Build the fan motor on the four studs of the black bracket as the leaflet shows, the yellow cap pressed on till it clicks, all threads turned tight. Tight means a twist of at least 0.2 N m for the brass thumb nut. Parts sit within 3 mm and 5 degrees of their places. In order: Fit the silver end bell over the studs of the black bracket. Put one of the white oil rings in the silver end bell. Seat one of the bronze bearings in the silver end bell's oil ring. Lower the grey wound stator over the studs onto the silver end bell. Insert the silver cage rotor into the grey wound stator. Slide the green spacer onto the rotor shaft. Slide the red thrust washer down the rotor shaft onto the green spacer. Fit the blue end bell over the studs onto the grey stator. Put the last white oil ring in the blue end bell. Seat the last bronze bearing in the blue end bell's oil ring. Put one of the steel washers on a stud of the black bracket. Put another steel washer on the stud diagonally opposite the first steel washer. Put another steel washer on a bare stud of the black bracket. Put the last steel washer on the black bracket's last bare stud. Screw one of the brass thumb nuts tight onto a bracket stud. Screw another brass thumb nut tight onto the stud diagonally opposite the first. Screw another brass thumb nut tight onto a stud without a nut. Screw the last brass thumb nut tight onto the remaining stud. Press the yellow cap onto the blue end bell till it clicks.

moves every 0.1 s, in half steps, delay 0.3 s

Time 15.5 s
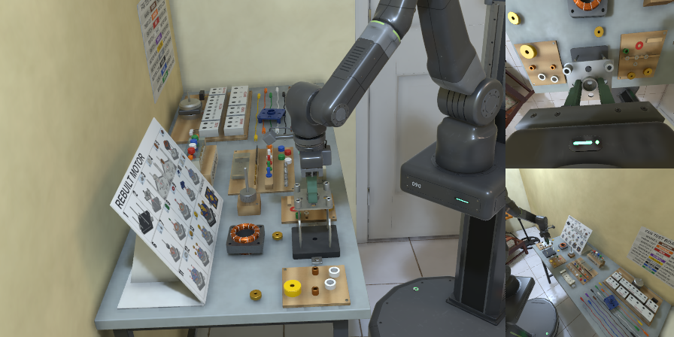C528 R517673531500600500502500600030e579549556

R506498506
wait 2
R502502501
R502516501
R502528504
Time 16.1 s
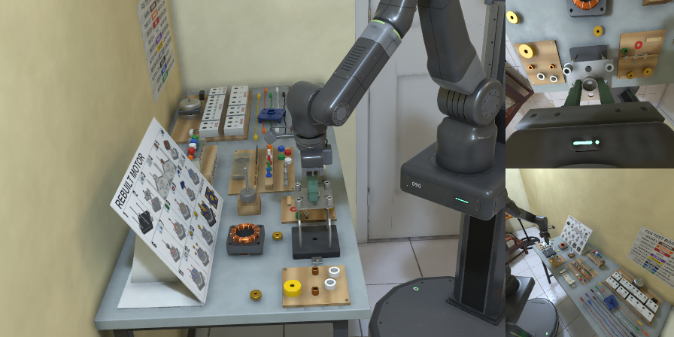C528 R518673532500600500502500600030e579549557

R503532502
R503528502
R502520501
R502514501
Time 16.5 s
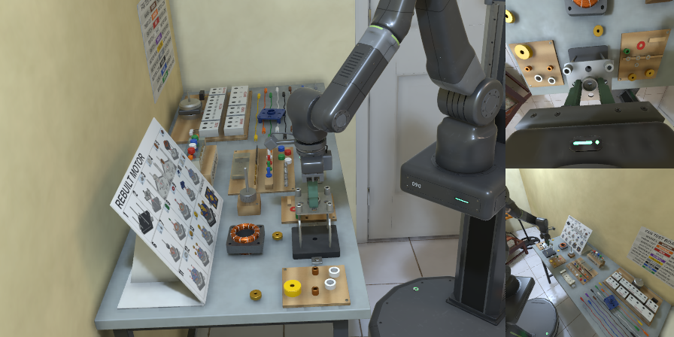C528 R518678532500600500502500600030e577550555

R502506501
hold
hold
hold
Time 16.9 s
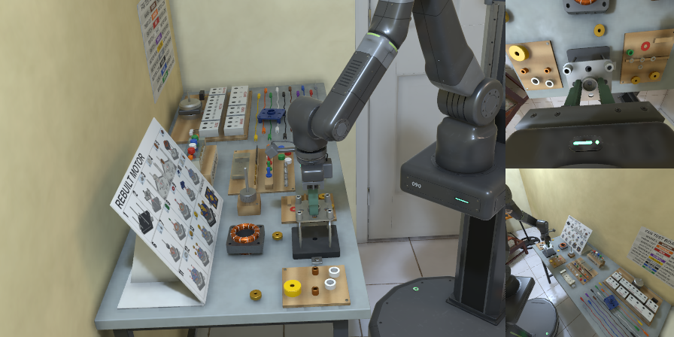C528 R518682532500600500502500600030e574552554

R503518502
R503538502
R503548502
R503550502
R502550501
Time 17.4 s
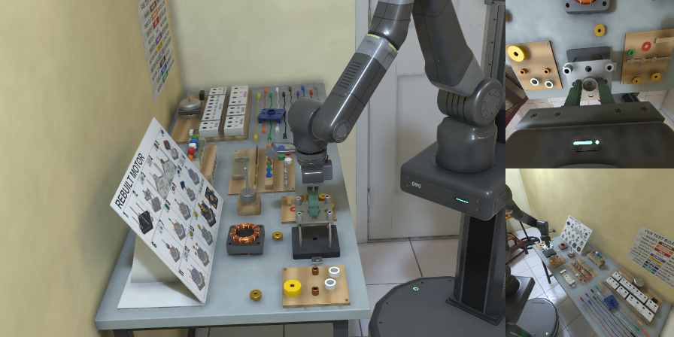C528 R518684532499600500502500600031e573553553

R502548501
R502536501
R502520501
R501508503
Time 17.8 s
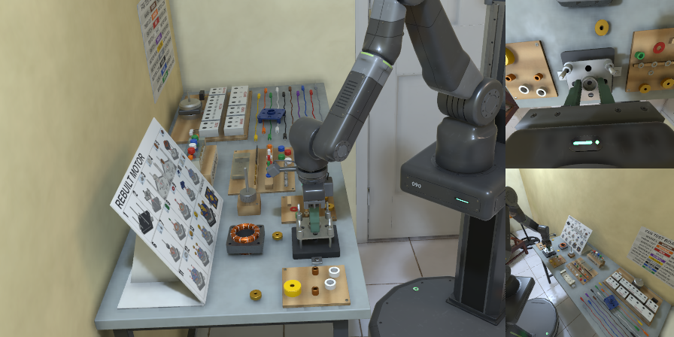C528 R518695532500600500502500600030e567559548

hold
hold
R502498501500500500510
R502498501500500500507
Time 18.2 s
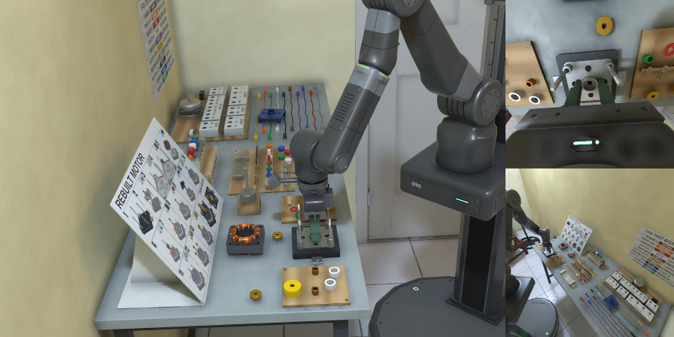C528 R518701532500600500502500600030e564563546

hold
hold
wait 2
R502500501
hold
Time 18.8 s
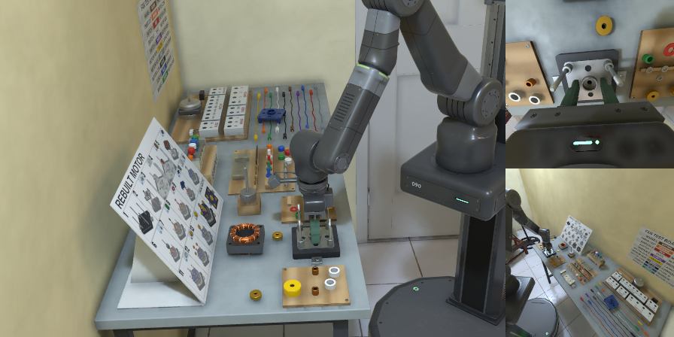C528 R518701532500600500502500600037e564563546

hold
R502498501
hold
R502494501
R502478501
R502460501
R502446501
R502440501
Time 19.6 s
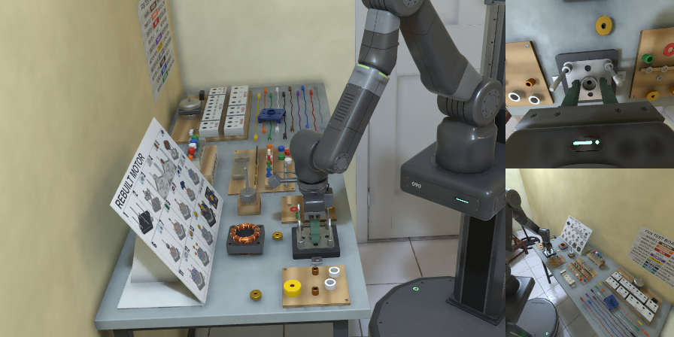C528 R518701532500600500502500600037e564562546

R502440501
R502442497500498500496
R507450481500488500500
R512464460500476500500
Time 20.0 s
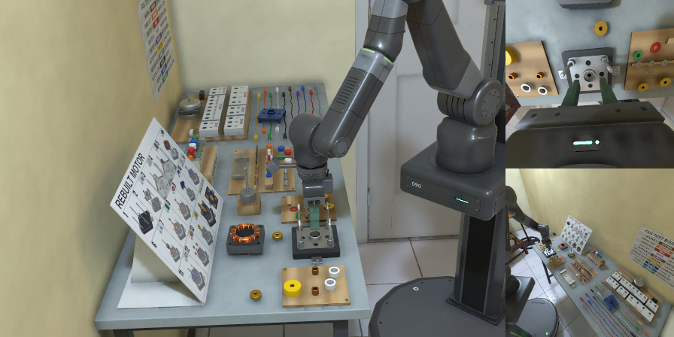C528 R518690532500600500502500600037e570556550

R517482436500462500500
R522500418500450500500
R523522414500448500500
R522542423500454500500
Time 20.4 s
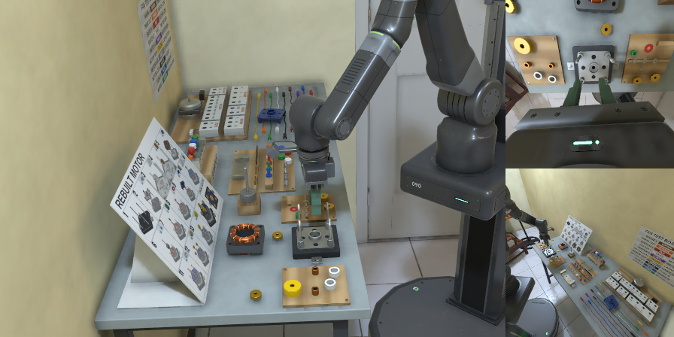C528 R519679528500600500492500600033e576552552

R519558437500462500500
R513562450498470499500
R510550467498480499500
R507532481499488502500
